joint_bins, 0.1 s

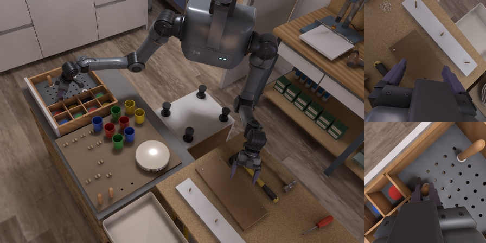R joints -5 23 65 77 -28 -68 35, 229 -800 79, 13 -41 -90, -94 -33 1, 21. L joints 10 -3 8 110 -2 -90 -6, 558 280 215, 50 0 -87, 0 -100 1, 94. Torso joints 489. Camera 1307 22 1443, -63 -5 -78, -22 97 11

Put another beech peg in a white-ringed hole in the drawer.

127 128 127 127 129 130 128 1 128 128 128 128 128 128 128 255 128
